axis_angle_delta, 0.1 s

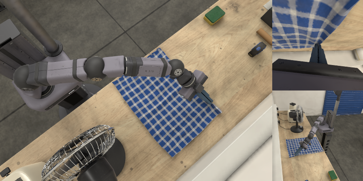R 605 563 30, 70 31 -64, -22 95 21, 2. Camera 536 183 926, -20 16 -97, 63 78 0

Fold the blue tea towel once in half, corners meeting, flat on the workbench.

position: 0.1 0.9 0.2; rotation: -0.03 -0.93 0.35 1.4; gripper: 0.5
